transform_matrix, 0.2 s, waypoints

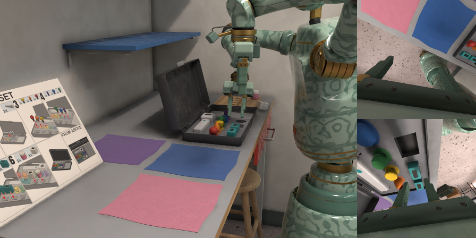R 381 14 90, 9 42 -90, -98 21 -1, 37. L 383 376 267, 0 0 -100, 0 -100 0, 110. Base. Camera 438 1433 469, 11 -96 -27, -99 -11 -1
right matrix: -0.184 -0.978 0.095 0.381 -0.883 0.207 0.421 0.014 -0.432 -0.006 -0.902 0.090; gripper: 0.037
left matrix: 1.000 0.001 0.000 0.383 0.001 -1.000 0.000 0.376 0.000 0.000 -1.000 0.267; gripper: 0.110
base: 0.000 0.000 0.000

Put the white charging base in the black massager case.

right matrix: -0.185 -0.978 0.094 0.382 -0.883 0.207 0.421 0.013 -0.432 -0.005 -0.902 0.089
